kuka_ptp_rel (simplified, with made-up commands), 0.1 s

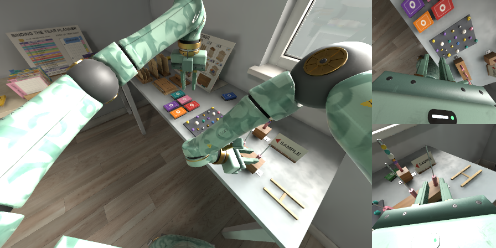R joints 120 -9 -138 106 -137 137 -52, 439 -183 84, 24 -91 -35, -97 -26 1, 26. L joints 104 5 -65 55 130 -142 103, 630 61 218, 1 0 -100, 1 -100 0, 26. Torso joints 206. Base. Camera 205 11 476, 66 9 -74, 14 -99 0

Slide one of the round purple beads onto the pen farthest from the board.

R: PTP_REL {A1 1.63, A2 1.85, A3 2.10, A4 2.07, A5 0.74, A6 -1.69, A7 -2.03}
L: PTP_REL {A1 -0.03, A2 0.07, A3 0.03, A4 0.04, A5 -0.01, A6 0.01, A7 -0.04}
